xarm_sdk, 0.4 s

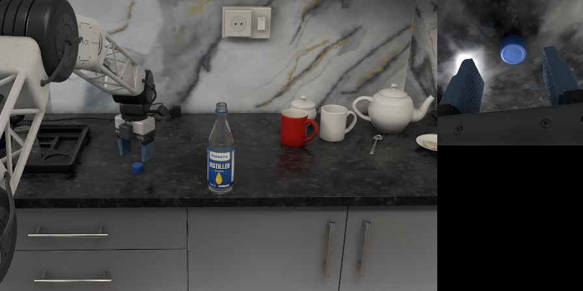R 1053 -178 53, 0 0 -100, -55 -83 0, 65. Camera -432 -342 723, 92 -4 -40, -3 -100 1
arm.set_servo_cartesian([1052.9, -178.0, 52.7, 180.0, -0.2, -33.7])
arm.set_gripper_position(590)

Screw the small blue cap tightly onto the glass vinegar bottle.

arm.set_servo_cartesian([1049.9, -180.7, 19.3, 180.0, -0.2, -33.7])
arm.set_gripper_position(454)
